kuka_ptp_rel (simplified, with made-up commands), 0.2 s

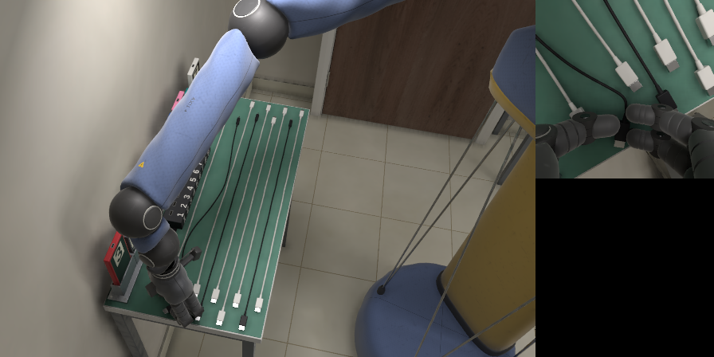R joints 62 24 -83 63 -74 -19 17, 847 -167 805, -3 1 -100, -31 95 2, 6, tips 0 -17 158, 15 10 160, -15 13 160. Torso joints 929. Base. Camera 896 324 1889, -28 -54 -79, -91 41 4

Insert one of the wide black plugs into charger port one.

PTP_REL {A1 0.27, A2 0.30, A3 0.21, A4 0.79, A5 -0.58, A6 -0.05, A7 0.56}
GRIP(0.0)
